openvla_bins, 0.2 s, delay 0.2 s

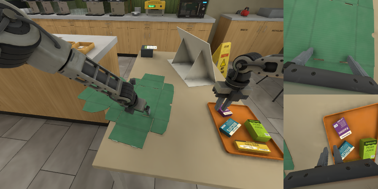R 345 57 531, 0 77 64, 99 8 -9, 18. L -23 72 603, 18 38 91, 93 24 -29, 110. Base. Head 0 40. Camera 1241, 0 -77 -64

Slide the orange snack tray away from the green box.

128 128 128 128 128 128 41 117 131 123 129 149 143 255 128 128 128 128 128
